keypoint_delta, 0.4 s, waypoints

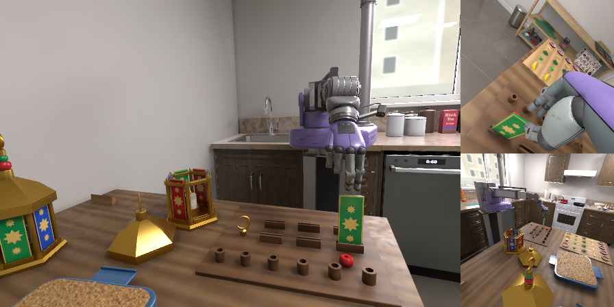R 255 176 517, -1 100 0, -32 0 -95, 16, tips 15 32 122, 24 63 123, 6 63 123, -9 31 79, -18 32 70. Base. Camera 1200, -1 19 98, 100 6 0

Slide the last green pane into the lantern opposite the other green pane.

R500524498503500505501500496t500500500i500500500m500500500r500500499l500501500 B500500500
